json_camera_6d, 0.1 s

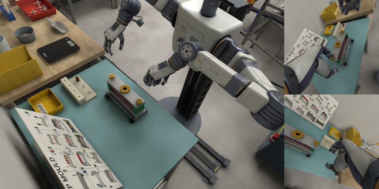R -135 -227 958, -4 61 79, -81 44 -39, 44, tips 14 17 124, 24 76 125, 7 76 125, -10 40 66, -22 39 60. L 62 -52 837, -4 61 79, 100 3 3, 44, tips 16 -17 124, 23 -76 125, 6 -76 125, -10 -41 66, -21 -39 59. Base. Camera 1709, 5 -61 -79
{"right": {"position": [-0.135, -0.227, 0.958], "rotation": [0.587, 0.655, -0.475, -0.808, 0.442, -0.389], "gripper": 0.044, "thumb": [0.014, 0.017, 0.124], "index": [0.024, 0.076, 0.125], "middle": [0.007, 0.076, 0.125], "ring": [-0.010, 0.040, 0.066], "little": [-0.022, 0.039, 0.060]}, "left": {"position": [0.062, -0.052, 0.837], "rotation": [0.003, -0.794, 0.608, 0.999, 0.029, 0.032], "gripper": 0.044, "thumb": [0.016, -0.017, 0.124], "index": [0.023, -0.076, 0.125], "middle": [0.006, -0.076, 0.125], "ring": [-0.010, -0.041, 0.066], "little": [-0.021, -0.039, 0.059]}, "base": [0.000, 0.000, 0.000]}

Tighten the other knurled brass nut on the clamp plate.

{"done": true}
